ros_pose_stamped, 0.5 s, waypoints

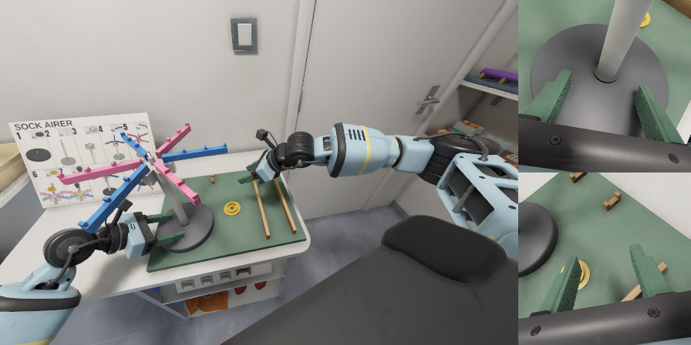R 571 -178 134, 55 52 -66, 68 -73 0, 54. L 529 77 60, 24 -78 -58, -96 -29 0, 70. Base. Head -26 43. Camera 176 -36 526, 66 -32 -68, -43 -90 0
right_pose: {position: {x: 0.5709, y: -0.1777, z: 0.1336}, orientation: {x: -0.846, y: -0.336, z: -0.385, w: 0.152}}
right_gripper: {position: 0.0542}
left_pose: {position: {x: 0.5290, y: 0.0774, z: 0.0604}, orientation: {x: 0.713, y: -0.529, z: 0.369, w: 0.274}}
left_gripper: {position: 0.0700}
base: {forward: 0.0000, left: 0.0000, turn_left: 0.000}
head: {pan: -0.446, tilt: 0.746}

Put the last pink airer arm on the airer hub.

right_pose: {position: {x: 0.5415, y: -0.1103, z: 0.0794}, orientation: {x: -0.844, y: -0.341, z: -0.384, w: 0.154}}
left_pose: {position: {x: 0.5290, y: 0.0776, z: 0.0604}, orientation: {x: 0.713, y: -0.529, z: 0.370, w: 0.274}}
base: {forward: -0.0001, left: -0.0002, turn_left: 0.000}
